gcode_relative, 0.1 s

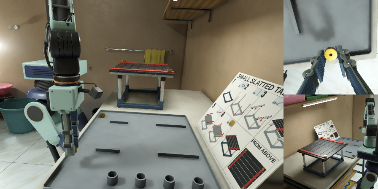R 270 -479 70, 0 0 -100, 11 -99 0, 26. Base. Camera 477 -916 362, -2 96 -28, 100 4 5

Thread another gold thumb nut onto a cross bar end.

G91 G1 X0.0 Y0.0 Z0.0 A0.0 B0.0 C0.0 S16.2
M100 (base) -1.7 12.2 0.0
